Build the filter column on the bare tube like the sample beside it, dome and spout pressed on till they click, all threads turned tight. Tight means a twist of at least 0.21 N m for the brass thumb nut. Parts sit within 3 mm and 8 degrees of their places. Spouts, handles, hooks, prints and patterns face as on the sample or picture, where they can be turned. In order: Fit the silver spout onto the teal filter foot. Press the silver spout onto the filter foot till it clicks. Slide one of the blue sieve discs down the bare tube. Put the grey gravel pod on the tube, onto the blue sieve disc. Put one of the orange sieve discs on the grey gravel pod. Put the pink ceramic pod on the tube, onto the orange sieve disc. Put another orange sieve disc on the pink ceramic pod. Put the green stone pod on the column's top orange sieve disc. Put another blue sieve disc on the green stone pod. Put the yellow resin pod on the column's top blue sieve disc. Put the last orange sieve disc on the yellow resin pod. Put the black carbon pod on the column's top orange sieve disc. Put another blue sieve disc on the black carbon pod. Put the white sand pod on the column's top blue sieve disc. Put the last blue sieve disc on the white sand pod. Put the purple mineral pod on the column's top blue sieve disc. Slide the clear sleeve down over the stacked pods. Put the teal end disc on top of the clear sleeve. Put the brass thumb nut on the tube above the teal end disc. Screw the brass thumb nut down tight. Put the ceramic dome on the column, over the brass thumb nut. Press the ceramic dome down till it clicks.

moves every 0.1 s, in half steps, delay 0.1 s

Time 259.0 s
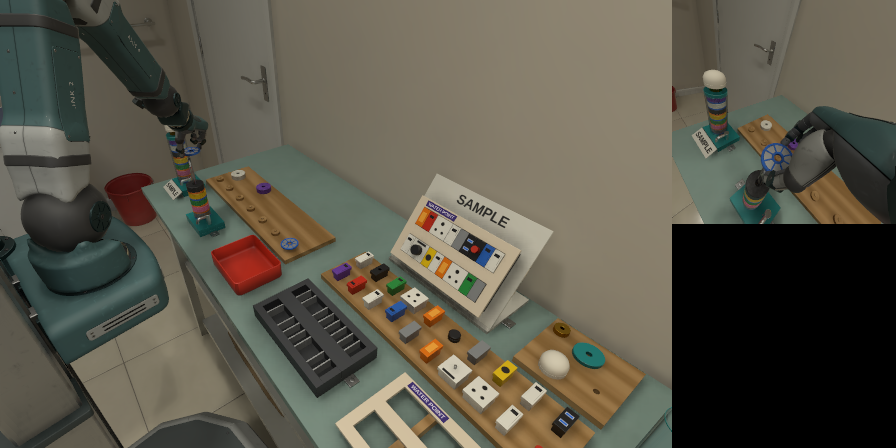C534 R398615510467592520553500584029t515516624i515576625m507544565e397503413

hold
hold
hold
R500508500
R500516500
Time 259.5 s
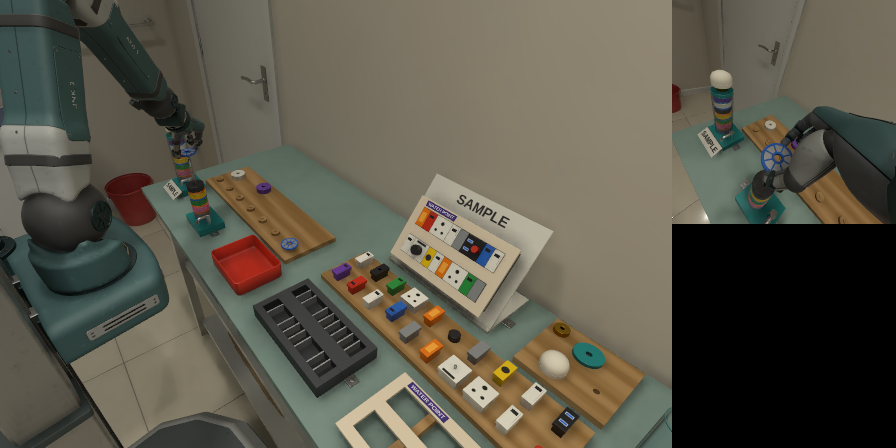C534 R396616511467592520553500585029t515516624i515576625m507544565e396504414

R500530500
R500540500
R500548500
R500552500
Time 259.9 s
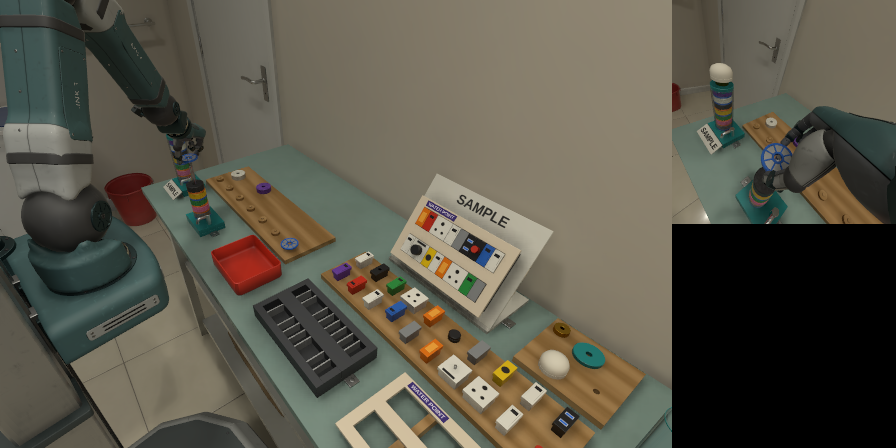C534 R396621511467592520553500585029t515516624i515576625m507544565e397506418

R500564500
R502572501
R502562501
R500542500t500506500i501495500m500500499
